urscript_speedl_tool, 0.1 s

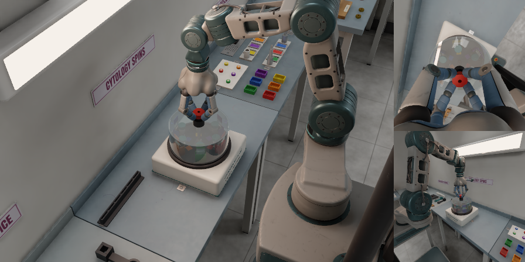R -4 838 949, 0 100 0, 69 0 -72, 26, tips 0 -21 156, 23 0 157, 0 24 157, -22 0 157. Base. Camera 1055, -1 69 72, 100 1 0

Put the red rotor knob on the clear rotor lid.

speedl(in_tool([0.001, 0.000, 0.013, 0.00, 0.00, 0.00]), a=5)
rq_move(237)
set_thumb([0.000, 0.000, 0.000])
set_index([0.000, 0.000, 0.000])
set_middle([0.000, 0.000, 0.000])
set_ring([0.000, 0.000, 0.000])
set_base([0.000, 0.000, 0.00])
